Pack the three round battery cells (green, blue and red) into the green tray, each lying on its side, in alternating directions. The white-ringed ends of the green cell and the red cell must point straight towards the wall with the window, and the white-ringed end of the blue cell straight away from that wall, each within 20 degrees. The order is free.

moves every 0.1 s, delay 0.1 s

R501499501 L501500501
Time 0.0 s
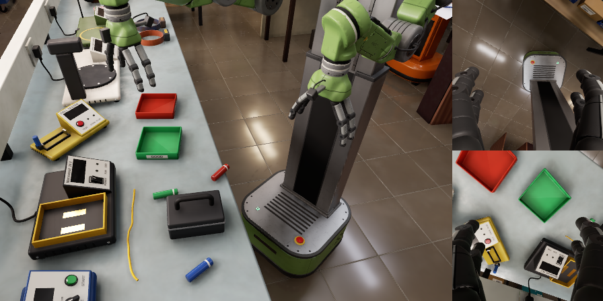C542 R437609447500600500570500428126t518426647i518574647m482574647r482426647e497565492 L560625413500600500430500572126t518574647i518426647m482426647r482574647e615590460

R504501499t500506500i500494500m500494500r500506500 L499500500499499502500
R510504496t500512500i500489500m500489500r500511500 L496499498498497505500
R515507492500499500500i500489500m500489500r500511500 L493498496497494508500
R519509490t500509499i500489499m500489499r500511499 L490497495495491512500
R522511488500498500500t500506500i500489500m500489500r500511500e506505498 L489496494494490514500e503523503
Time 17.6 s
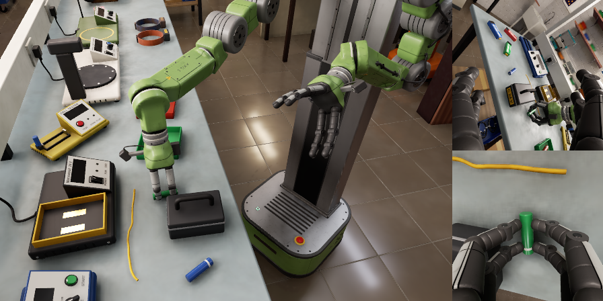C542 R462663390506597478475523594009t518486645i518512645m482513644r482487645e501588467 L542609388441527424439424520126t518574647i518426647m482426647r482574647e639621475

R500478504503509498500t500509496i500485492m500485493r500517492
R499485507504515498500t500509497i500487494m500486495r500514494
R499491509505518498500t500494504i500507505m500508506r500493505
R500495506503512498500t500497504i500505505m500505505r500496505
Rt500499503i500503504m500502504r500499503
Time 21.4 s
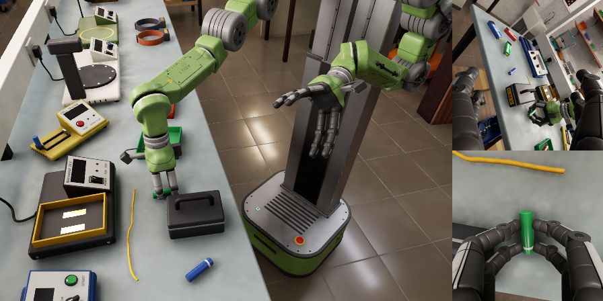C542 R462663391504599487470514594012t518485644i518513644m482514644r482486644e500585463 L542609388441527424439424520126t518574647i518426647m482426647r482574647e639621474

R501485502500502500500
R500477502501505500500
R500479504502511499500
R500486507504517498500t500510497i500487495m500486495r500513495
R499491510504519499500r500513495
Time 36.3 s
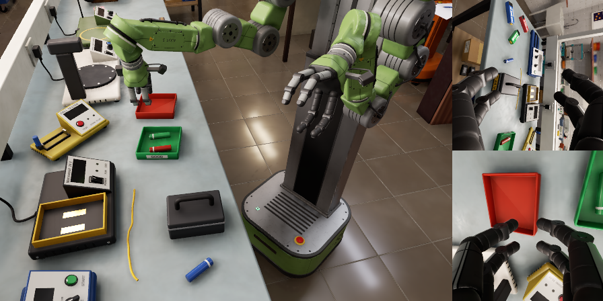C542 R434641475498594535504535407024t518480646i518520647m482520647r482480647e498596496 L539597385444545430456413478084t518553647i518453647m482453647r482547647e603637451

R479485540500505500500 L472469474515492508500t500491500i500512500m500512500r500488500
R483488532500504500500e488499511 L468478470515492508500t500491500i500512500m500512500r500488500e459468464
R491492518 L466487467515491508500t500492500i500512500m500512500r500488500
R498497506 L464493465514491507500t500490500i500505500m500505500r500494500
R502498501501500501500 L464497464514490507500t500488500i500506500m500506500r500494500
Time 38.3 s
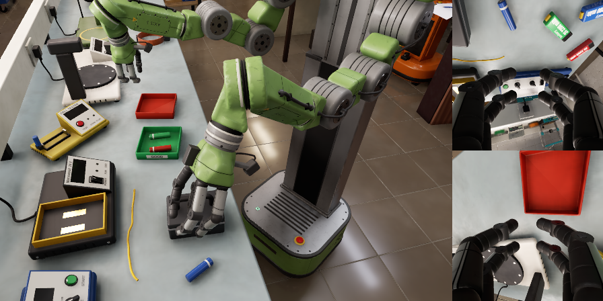C542 R424635494501593536497536407024t518480646i518520647m482520647r482480647e492593503 L484621334463585462541478412031t518524647i518477647m482477647r482524647e557604406

L501550500511486502500
L501548500511486502500
L501541500510488501500
L502532500507490501500
L502518501504494501500
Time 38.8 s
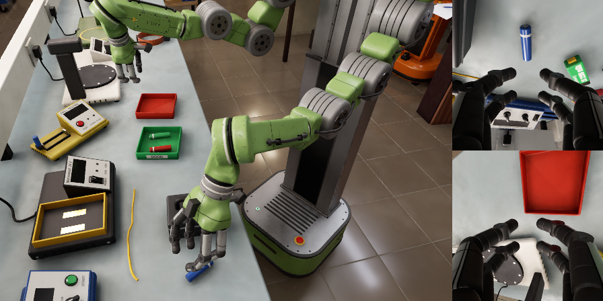C542 R424635494501593536497536407024t518480646i518520647m482520647r482480647e492593503 L484647334469591471563497422031t518524647i518477647m482477647r482524647e558610405

hold
L501499501
hold
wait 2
R502499500 L502499500
hold
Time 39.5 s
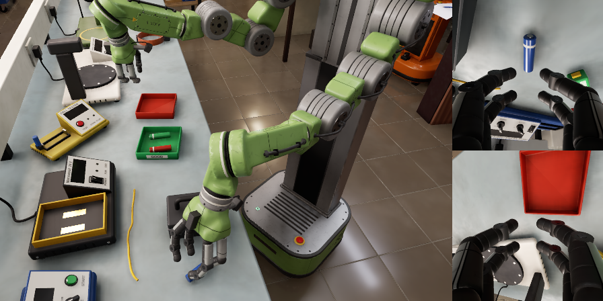C542 R424635494501593536497536407024t518480646i518520647m482520647r482480647e492593503 L484652334470591473567500425031t518524647i518477647m482477647r482524647e558611404

R502499500
hold
hold
L501510500
L501519500
L501521500
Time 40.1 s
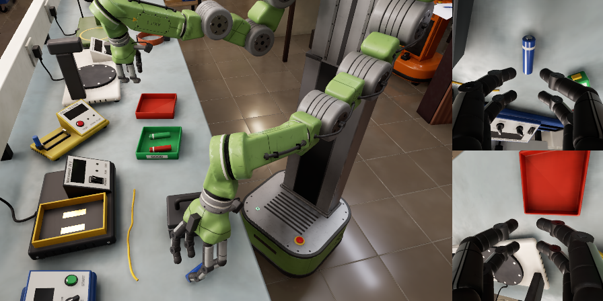C542 R424634493501593536497536407024t518480646i518520647m482520647r482480647e492593503 L484655334470591473567500425031t518524647i518477647m482477647r482524647e558611404

L501516500t500497500i500503500m500503500r500497500
L501511501t500496499i500505499m500505499r500495499
L502507502t500491497i500513496m500513496r500487496
Lt500498499i500503499m500503499r500497499
Lt500501501i500498501m500498501r500501501
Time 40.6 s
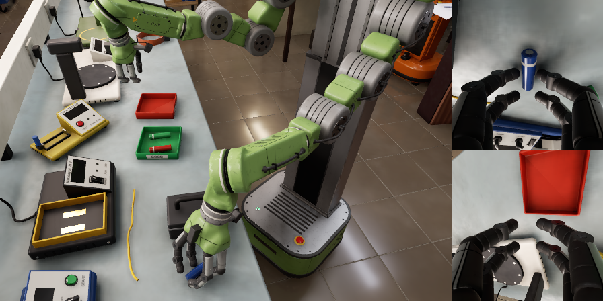C542 R424634493501593536497536407024t518480646i518520647m482520647r482480647e492593503 L484662334470591473567500425017t518518645i518484645m482484645r482516645e558614405

Lt500504502i500494502r500505502
L501499500
Lt500499500i500501500m500502500r500498500
Lt500495500i500504500m500505500r500496500
hold
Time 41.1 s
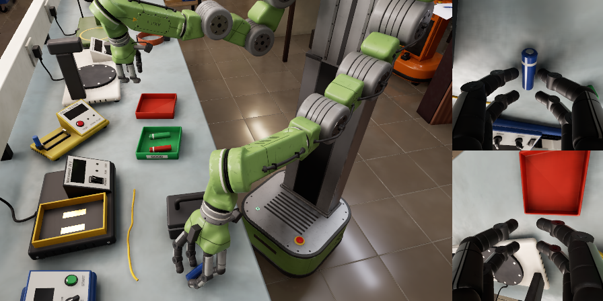C542 R424634493501593536497536407024t518480646i518520647m482520647r482480647e492593503 L484662334470591473567500425023t518520646i518481646m482481647r482519646e558614405

Lt500495500i500504500m500505500r500496500
Lt500495500i500504500m500505500r500496500
Lt500499500i500501500m500505500r500496500
Li500499500m500505500r500496500
Lt500501500m500505500r500496500
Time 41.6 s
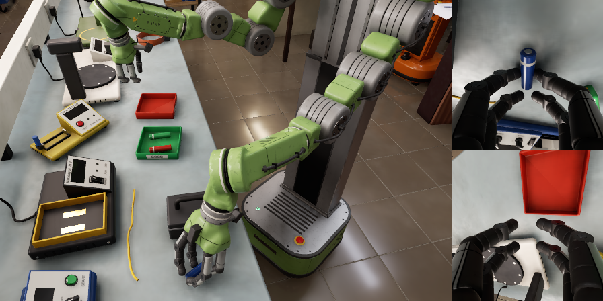C542 R424634493501593536497536407024t518480646i518520647m482520647r482480647e492593503 L484661334470591473567500425015t518515647i518484647m482488647r482513646e558614405

Lm500505500r500496500
Lm500505500r500496500
Lm500504500r500495500
hold
Lt500498499i500502499m500503498r500498499
Lt500495498i500507498m500508496r500494497
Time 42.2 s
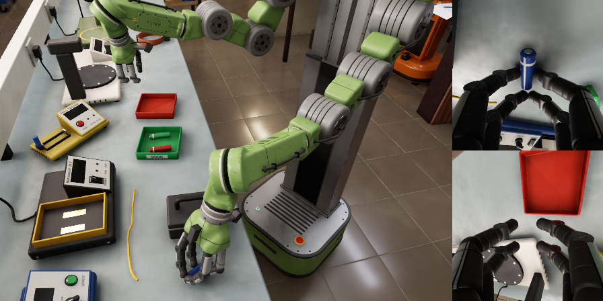C542 R424634493501593536497536407024t518480646i518520647m482520647r482480647e492593503 L484662334470591473567500425016t518515647i518483646m482494647r482508647e558614405

Lt500492497i500511496m500511494r500491495
Li500510497
Lm500510496
Lt500496499i500506499m500506498r500495498
Lt500498500i500504499m500504499r500497499
L501497501
L501484501t500497499m500505498r500496499
L501468501500501500500
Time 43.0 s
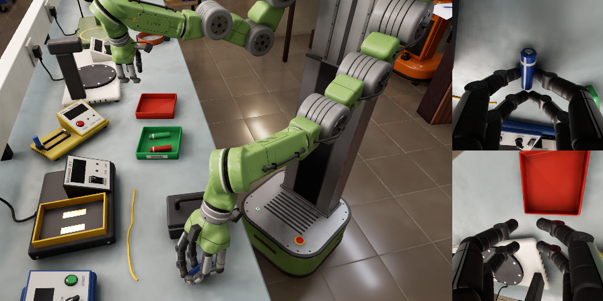C542 R424635493501593536497536407024t518480646i518520647m482520647r482480647e492593503 L484661334470592473567500425014t518515647i518484646m482495647r482508646e558614405

L500454505500503500500
L498447510500505499500
L494448520500507499500t500496498i500505498m500506497r500495497
L491453530500507499500t500495498i500506498m500507497r500494497
L488464540501506500500i500507498r500493497
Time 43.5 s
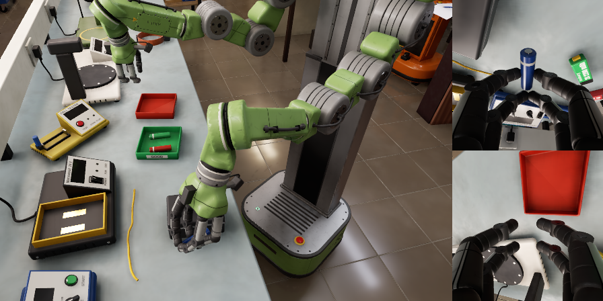C542 R424634493501593536497536407024t518480646i518520647m482520647r482480647e492593503 L482637340468592475560499420014t518514646i518484646m482495646r482508646e556606405

L485474547501506500500t500494498i500508497m500508496r500492497
L483485551501507499500i500509497m500509496r500491496
L482492554501507499500
L482497554500506500500t500493498i500510497m500510496r500490496
L482499554500506500500
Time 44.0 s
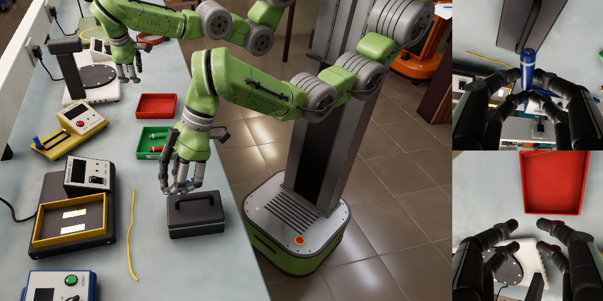C542 R424635493501593536497536407024t518480646i518520647m482520647r482480647e492593503 L473627366466592480551500414013t518514646i518484646m482496646r482507646e552606415

L483500554501506500500t500494498i500508497m500508496r500492497
L483499554501507500500t500497499i500505498m500505498r500495498
L483499553501507500500m500504498r500496498
R502499500 L483500553500507500500
L483499553500506500500
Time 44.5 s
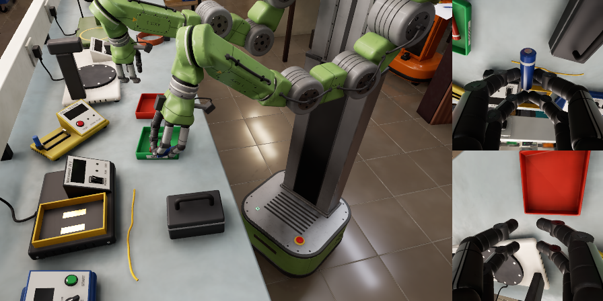C542 R424635493501593536497536407024t518480646i518520647m482520647r482480647e492593503 L463627394464592484540500409014t518514647i518484646m482496646r482508646e548609429

L483499553501506500500
L483501553501506500500
L483504552500507501500
L484511550500507501500
L485518548500506501500
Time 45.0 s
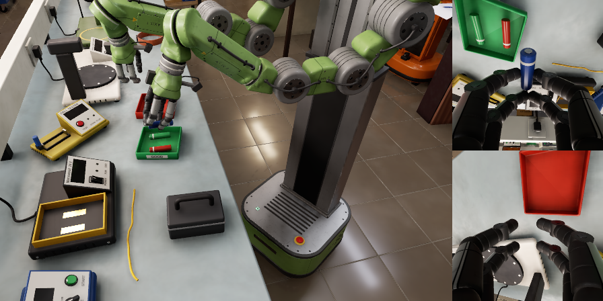C542 R424635493501593536497536407024t518480646i518520647m482520647r482480647e492593503 L453629423462592488529500404014t518514647i518484646m482496646r482508646e543610442

L488530541500506501500
L491538531500506501500
L495540519501506501500t500496498m500506497r500494498
L499534508501504501500t500495498i500507498m500507497r500493498
L501520501500502501500i500508498m500508497r500492497
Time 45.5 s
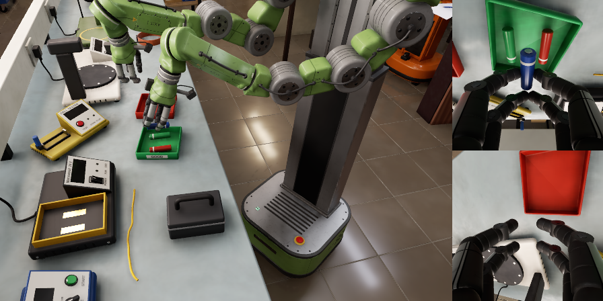C542 R424635494501593536497536407024t518480646i518520647m482520647r482480647e492593503 L447647440461592492519500402014t518514647i518484646m482496646r482508646e543617451

L502506500i500507498m500507497r500493497
Lt500497499i500505499m500505498r500495498
hold
Li500505498
hold
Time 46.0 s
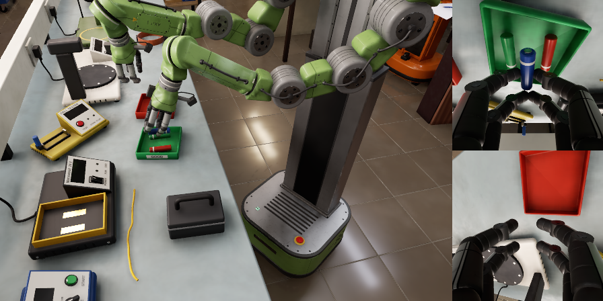C542 R424635493501593536497536407024t518480646i518520647m482520647r482480647e492593503 L447650440460591492518500402014t518514647i518484647m482496647r482508646e545620451

L502499499
L502499498
hold
hold
hold
L501509501
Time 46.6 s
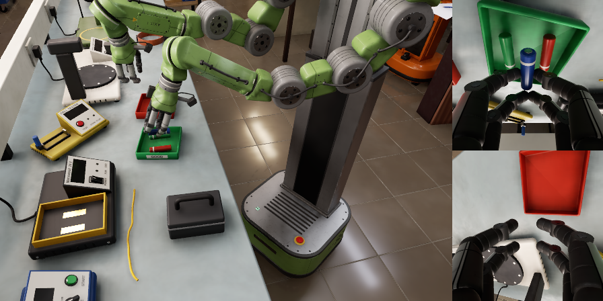C542 R424635493501593536497536407024t518480646i518520647m482520647r482480647e492593503 L447650440460591492518500402014t518514647i518484646m482496647r482508646e545620450

L501520501
L502522501
L502516500
L502510500
L502507500t500497499i500504499m500504499r500496499
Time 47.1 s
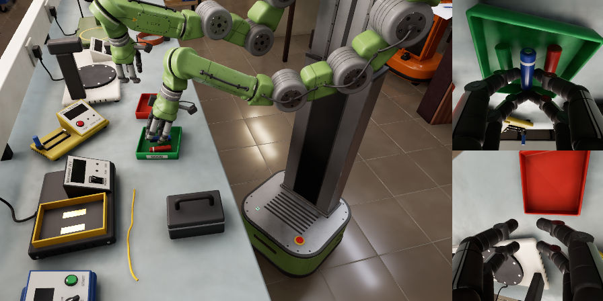C542 R424635493501593536497536407024t518480646i518520647m482520647r482480647e492593503 L447658440460591492518500402014t518514647i518484646m482496647r482508646e546623451

Lt500499500i500501500m500501500r500499500
Lt500501500i500499500m500499500r500501500
Li500498500
Lt500502500i500498500m500498500r500502500
Lt500503500i500497500m500497500r500503500
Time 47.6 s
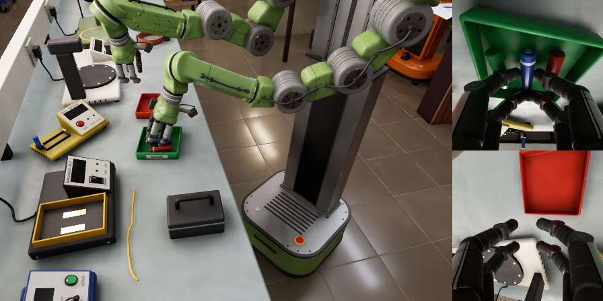C542 R424635493501593536497536407024t518480646i518520647m482520647r482480647e492593503 L447660440460591493518500402016t518515647i518483647m482494647r482509647e547624451

Lt500506500i500494500m500493500r500507500
Lt500506500i500493500m500488500r500509500
Lt500504500i500493500
Lt500501500
hold
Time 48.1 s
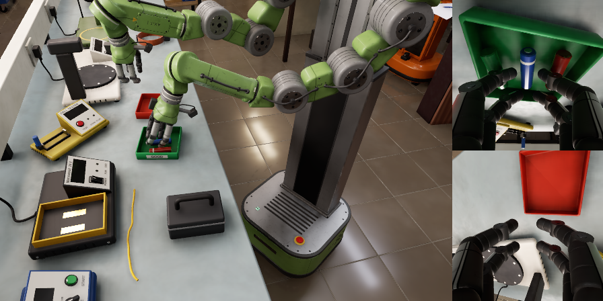C542 R424635493501593536497536407024t518480646i518520647m482520647r482480647e492593503 L447660440460591493518500402028t518521647i518477647m482484647r482517647e547624451

Li500498500
Lt500499500
Lt500498500i500499500
hold
L501498500i500500501
L501490500
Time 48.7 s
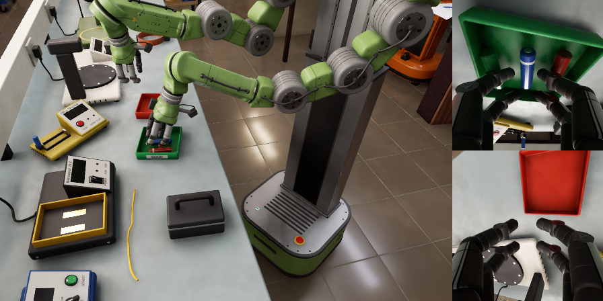C542 R424635493501593536497536407024t518480646i518520647m482520647r482480647e492593503 L447660440460591493518500402029t518520647i518475646m482481647r482519647e547624451

L502481500t500503500i500498500m500496500r500503500
L504473500t500509500i500493500m500491500r500509500
L508468500i500495500
L514466501i500498500
L520468502i500502500
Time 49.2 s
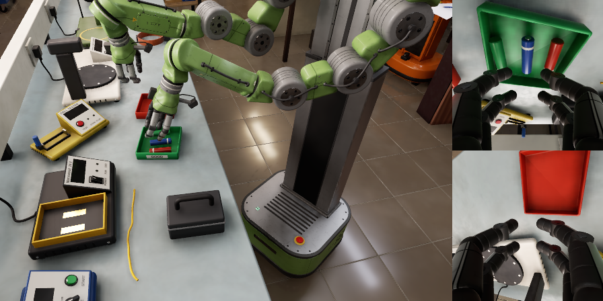C542 R424635493501593536497536407024t518480646i518520647m482520647r482480647e492593503 L448650440460591492518500402040t518526647i518470647m482475647r482525647e546621451

L521473503
L519479502
L513488501
hold
hold
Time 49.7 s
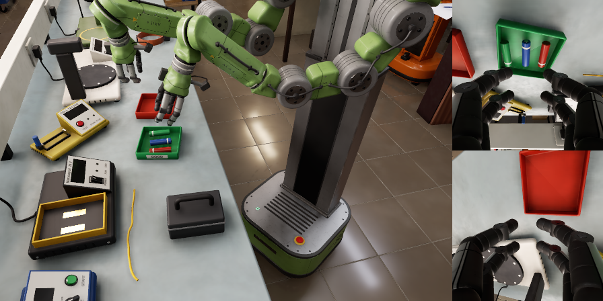C542 R424634493501593536497536407024t518480646i518520647m482520647r482480647e492593503 L457637441459591492518500402040t518528647i518472647m482472647r482528647e549620451

hold
hold
Le500494499
hold
hold
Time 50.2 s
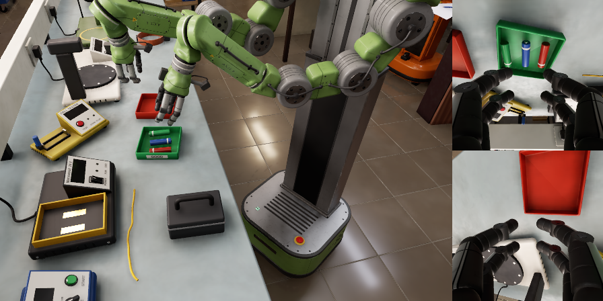C542 R424635493501593536497536407024t518480646i518520647m482520647r482480647e492593503 L457637441460591492518500402040t518528647i518472647m482472647r482528647e549620451

hold
hold
hold
hold
hold
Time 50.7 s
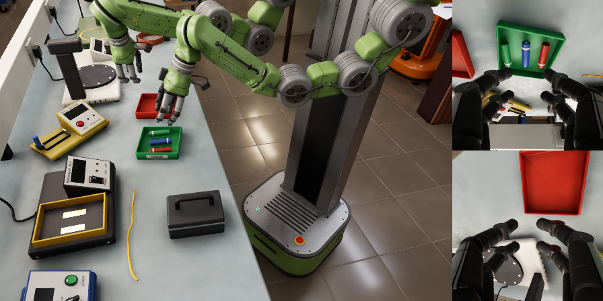C542 R424635493501593536497536407024t518480646i518520647m482520647r482480647e492593503 L457637441460591493518500402040t518528647i518472647m482472647r482528647e549619451

hold
hold
hold
hold
hold
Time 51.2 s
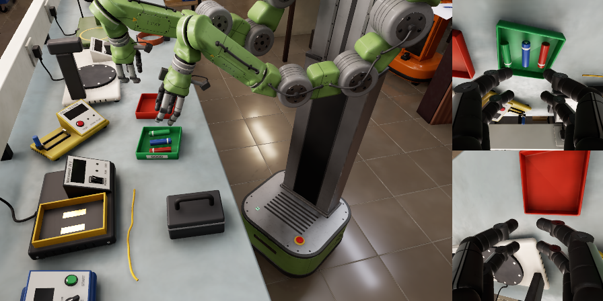C542 R424635493501593536497536407024t518480646i518520647m482520647r482480647e492593503 L457637441460591492518500402040t518528647i518472647m482472647r482528647e549619451

done
